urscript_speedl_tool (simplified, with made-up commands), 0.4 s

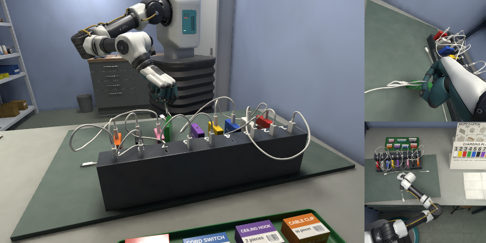R -61 230 688, 1 100 2, 93 0 -38, 0, tips 18 38 106, 19 51 108, 7 45 63, -10 43 56, -22 42 51. Base. Camera 347, -1 39 92, 100 2 0

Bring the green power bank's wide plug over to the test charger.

speedl(in_tool([-0.049, -0.053, 0.039, 0.00, 0.12, -0.28]), a=5)
rq_move(254)
set_thumb([0.000, 0.000, 0.000])
set_index([0.000, 0.000, 0.000])
set_middle([0.000, 0.000, 0.000])
set_ring([0.000, 0.000, 0.000])
set_little([0.000, 0.000, 0.000])
set_base([0.000, 0.000, 0.000])
